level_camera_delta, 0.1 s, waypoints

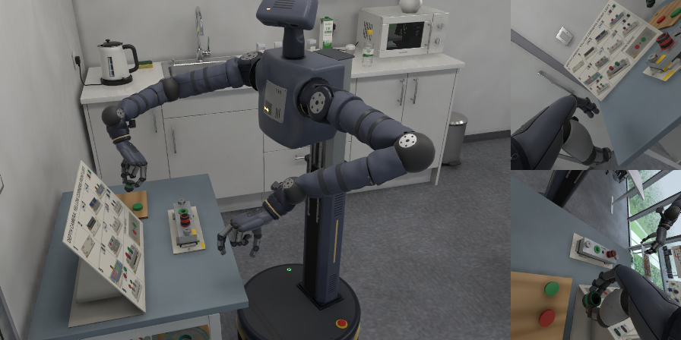R -430 755 1327, -31 92 -23, 92 23 -32, 21, tips 15 28 124, 24 64 125, 6 65 125, -11 43 56, -22 42 51. L -62 775 983, -25 94 -25, 95 29 13, 66, tips 15 -6 125, 24 -87 125, 7 -87 125, -10 -40 66, -21 -39 59. Base. Camera 897, -1 48 88, 100 2 0

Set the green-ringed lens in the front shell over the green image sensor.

R546500500513452510486t501519494i498492498m500490496r500500500l501499501 L501500501500500500501t500500500i500501500m500500500r500500500l500500500 B500500500
